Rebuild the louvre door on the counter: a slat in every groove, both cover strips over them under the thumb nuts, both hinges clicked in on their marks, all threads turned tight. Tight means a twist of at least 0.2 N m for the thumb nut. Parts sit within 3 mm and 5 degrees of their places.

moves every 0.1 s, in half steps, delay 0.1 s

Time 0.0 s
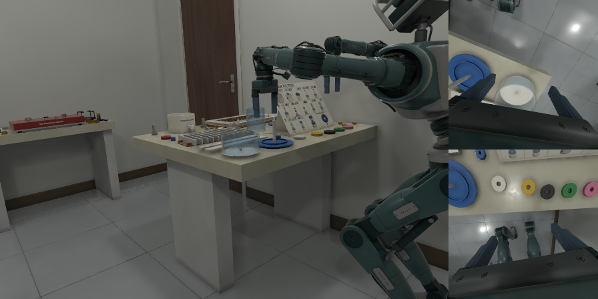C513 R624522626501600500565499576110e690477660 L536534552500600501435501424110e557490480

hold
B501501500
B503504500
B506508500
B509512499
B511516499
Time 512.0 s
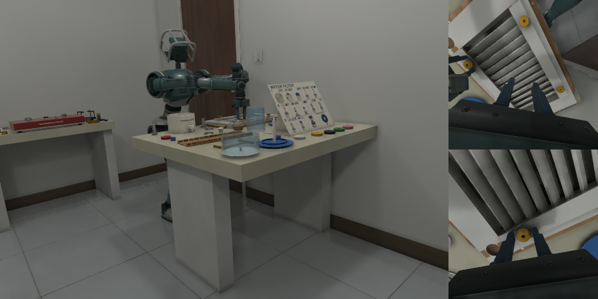C513 R522567763499600500591501541036e450502745 L519536810499600499510501599036e534499882

R497468497500498500500 L475504480500508500500
R478452486500490500500 L452510463500514500500
R454446470500482500500 L434514450500520500500
R433444454500474500500 L420516441500526500500
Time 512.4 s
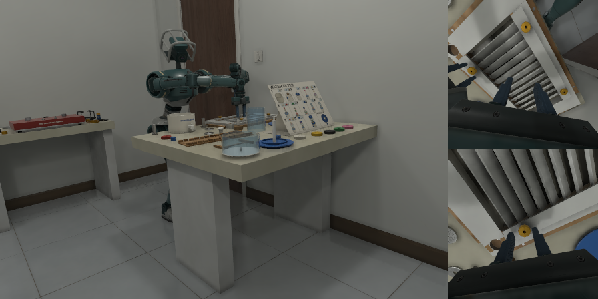C513 R520561762499600499590501544036e448499743 L514537806499600499516501599044e535499877

R420450447500468500500 L416516437500528500500
R413454442500464500500 L413518434500528500500
R412456441501464501500 L413518434500528500500e480498402
R412456441501464501500 L414516435500528500500
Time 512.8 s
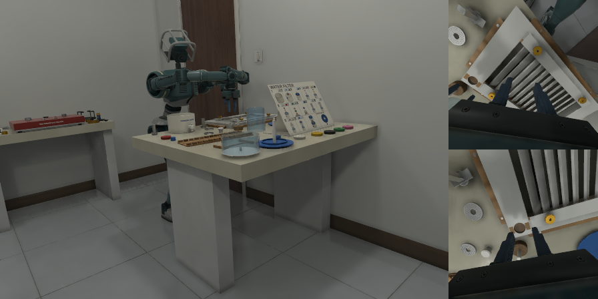C513 R504550752500600499579501562036e434492727 L497541793499600500535500594044e533500858

R413456442500466503500 L414516435500526500500
R421460448499468501500 L413516434499526501500
R434466458499472501500 L414518435499528501500
R454476470500480500500 L416518437499528501500
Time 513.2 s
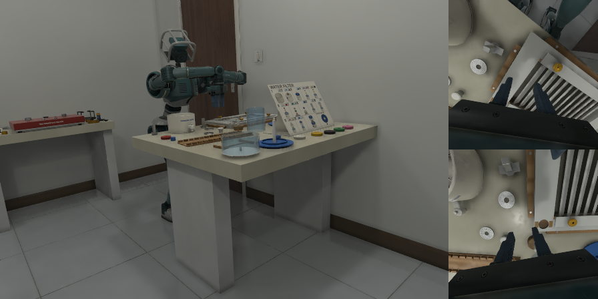C513 R487541740499600499561501579036e416488716 L478544779499600500552500585044e526500837

R469484480501488501500 L417520438500526500500
R483492488501494501500 L433528448499522499500
L450536463499516501500
R499500499 L473536478499508501500
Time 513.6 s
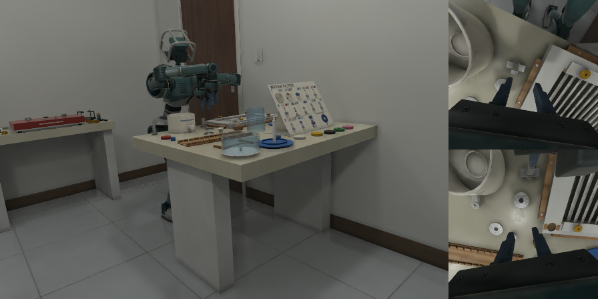C513 R479537735499600500552500585036e408487713 L461550766500600500568500573044e513503818

R500500500 L489530491499504501500
L499518499
L500508500
hold
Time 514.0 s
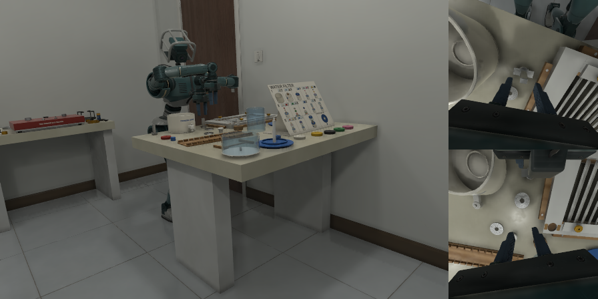C513 R479537735499600500552501585036e408487713 L458555764499600500570501571044e512506817

hold
hold
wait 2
L503512500501496499488e500498500
L504526499501494499500e500502500
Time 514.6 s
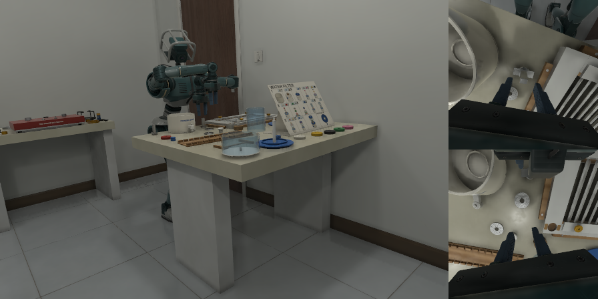C513 R479537735499600500553501585036e408487713 L458555764499600500570501571044e512506818

L503540500e499518501
L500546500e500526503
L500550500e499526501
L500550500e499526501
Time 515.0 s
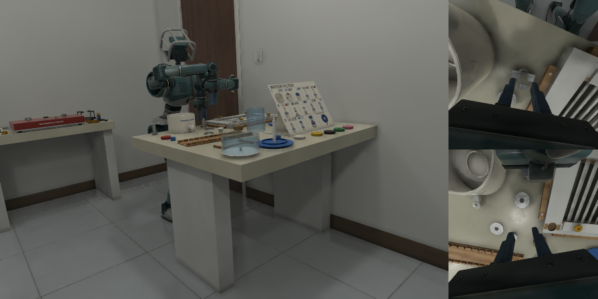C513 R479538735499600500553501585036e408486713 L458564764499600500568501573032e512508818

L500538500e499518501
L500530500
L500518500
L500508500
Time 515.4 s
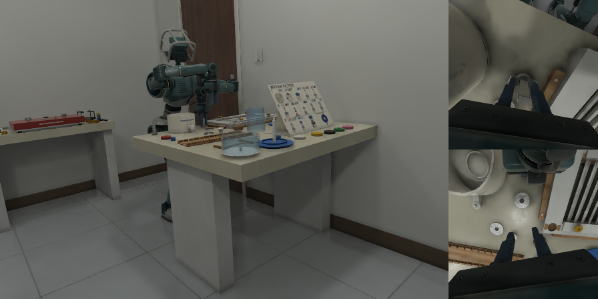C513 R479537735499600500553501585036e408487713 L459572764499600500568500573032e511513818

L500502500
hold
hold
L500500500500500500468
hold
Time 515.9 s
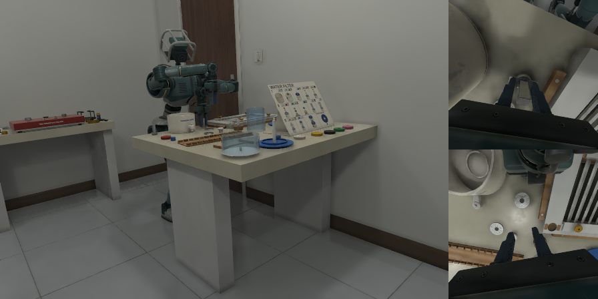C513 R479537735499600500553501585036e408487713 L459572764499600500568500573032e511513818

hold
hold
hold
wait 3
L500486500
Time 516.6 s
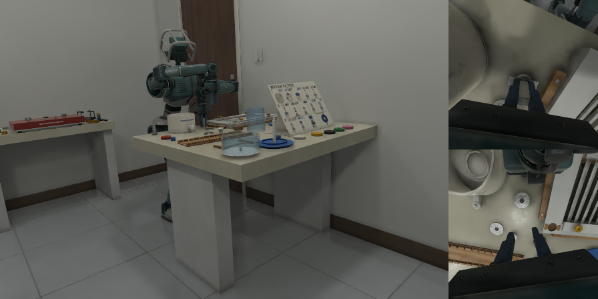C513 R479537735499600500553501585036e408487713 L459572764499600500568501573017e511513818

L500466500
L500442500
L506428503
L531434512
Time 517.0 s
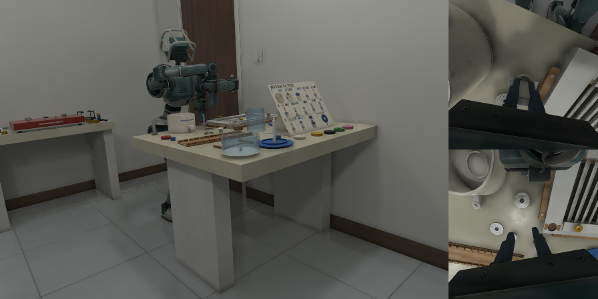C513 R479537735499600500553501585036e408487713 L459564764499600500569501573017e512510818

L562452523499500501500
L587472532499502501500
L597486536
L601494538501504499500e550492577
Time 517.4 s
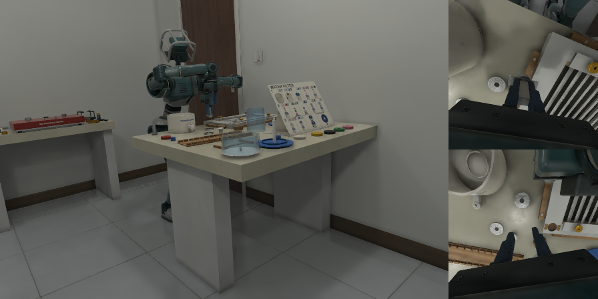C513 R479537735499600500553501585036e408487713 L472555769499600499569502572017e519506826

L603496539e543488575
L603494539
L604494538500502500500
L604494538
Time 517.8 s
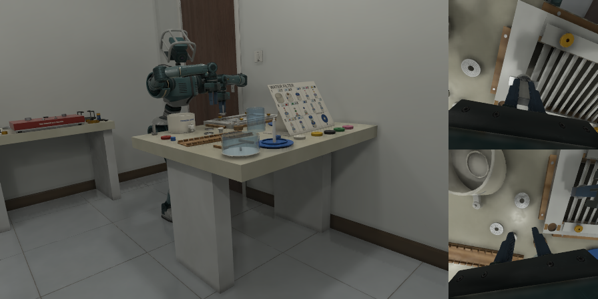C513 R479538735499600500553501585036e408487713 L494554777499600499570501571017e529504842

L603496539501502499500
L603494539501504499500
L603494539
L604494538500502500500
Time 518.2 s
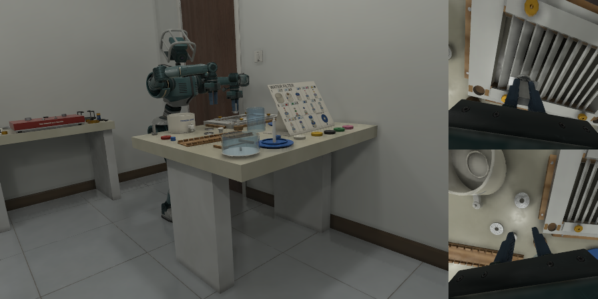C513 R479537735499600500553501585036e408487713 L516553785499600499572501569017e533504857

L604494538499502499500
L604494538e505488545
L603494539501502499500
L603492539501504499500
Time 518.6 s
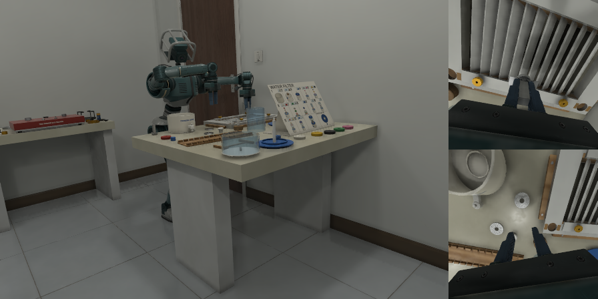C513 R479537735499600500553501585036e408487713 L538552793499600498573502568017e535503868

L603494539
L603494539500502500500
L603494539500502500500
L604494538499504499500
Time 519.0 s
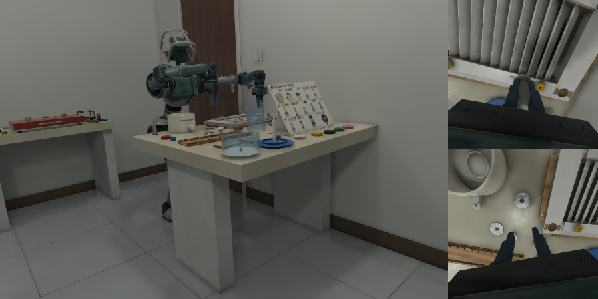C513 R479537735499600500553501585036e408487713 L559550802499600499574502567017e535503873

L603494537
L603494537500502497500
Re500500500 L600498537501502499500e499486462
L583512531
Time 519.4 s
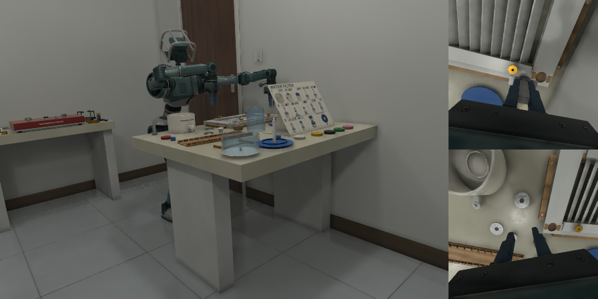C513 R479537735499600500553501585036e408487713 L581549810500600498576501566017e535502870

L563526522500502497500
L537534512
L514530503
L503520500
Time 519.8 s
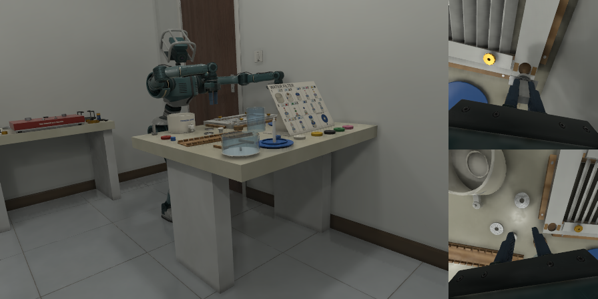C513 R479537735499600500552501585036e408487713 L593555814500600499576501565017e534502863

hold
L499502499
hold
hold
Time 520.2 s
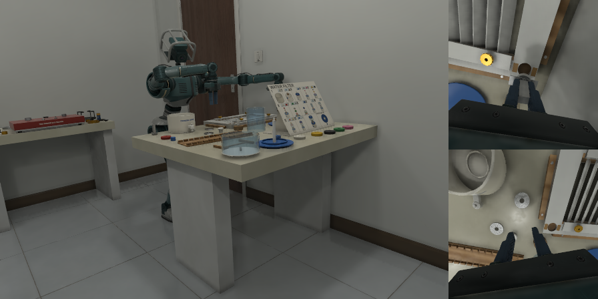C513 R479537735499600500553501585036e408487713 L593557814501600498576500565017e534503863

hold
L500500500
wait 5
L497508503
L494518508501502501500
L491528514
L491532514
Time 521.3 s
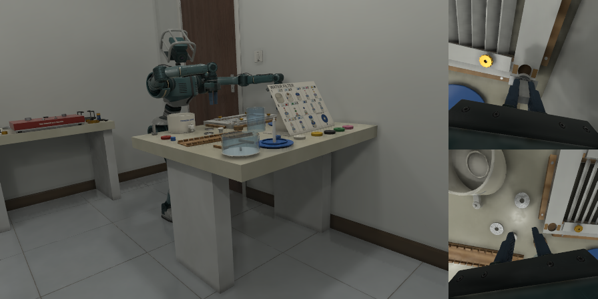C513 R479537735499600500553501585036e408487713 L592558814500600499577500564017e534505864

L494530508
L497524503
L500516500
L500516500
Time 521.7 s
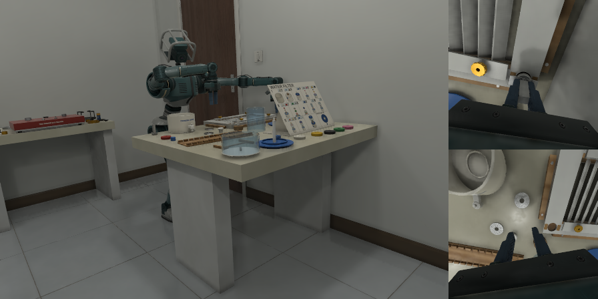C513 R479537735499600500553501585036e408487713 L591564816500600499577501564017e534508867

hold
hold
hold
hold
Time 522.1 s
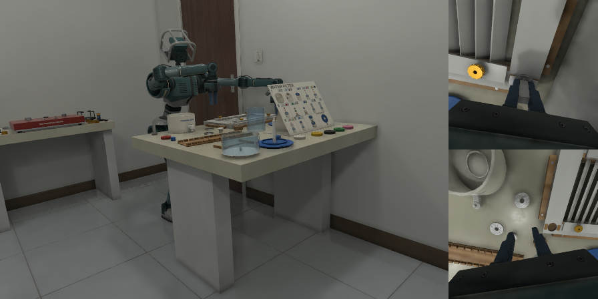C513 R479538735499600500553501585036e408487713 L591566817500600499577501564017e534508867

L503504497
L501508496
L501510496499500499500
L501514496
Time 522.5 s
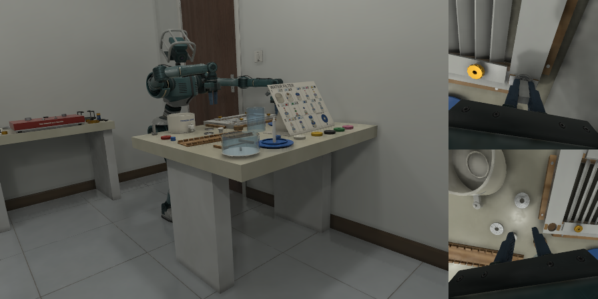C513 R479537735499600500553501585036e408487713 L591567817500600499577501564017e534509867

L503518497
L503522497
L503526497
L501530496
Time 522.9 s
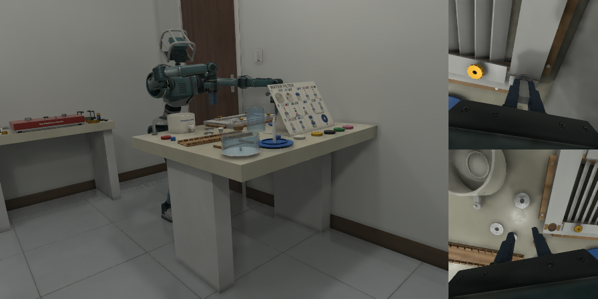C513 R479537735499600500552501585036e408487713 L591567817500600499577501564017e534509866

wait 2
L503534497
L503538497
L503540497
L503542497
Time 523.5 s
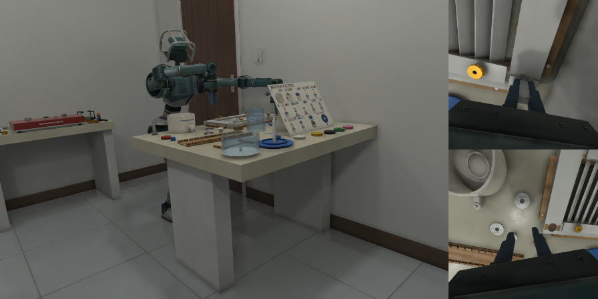C513 R478537736500600500553500585036e408487713 L591567817500600499577500564017e534509866

hold
hold
L501540496
hold
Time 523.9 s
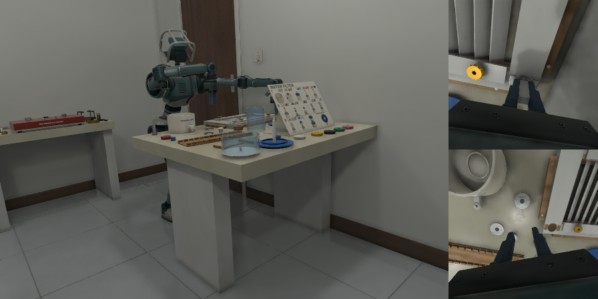C513 R478537736500600500553501585036e408487713 L591567817501600498577501564017e534509867

hold
L501530496
L501520496
L501510496
L501500496
L501496496
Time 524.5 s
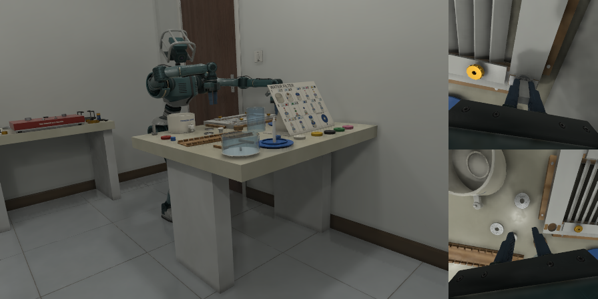C513 R479537735499600500553501585036e408487713 L591567817501600498577501564017e534509867

L501492496
hold
hold
L501494499
L500498500500500500513
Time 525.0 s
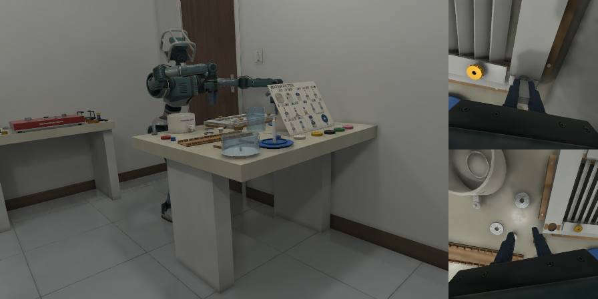C513 R479537735499600500553501585036e408487713 L591567816500600498577501564017e534509867

hold
L500500500501500501500
hold
hold
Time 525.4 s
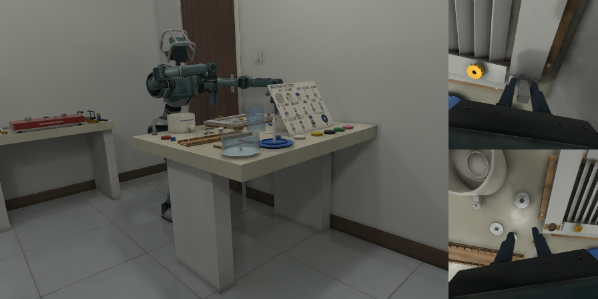C513 R479537735499600500553501585036e408487713 L591567816500600498577501564030e534509867

hold
L500484500
L497466500
L497440500e503468506
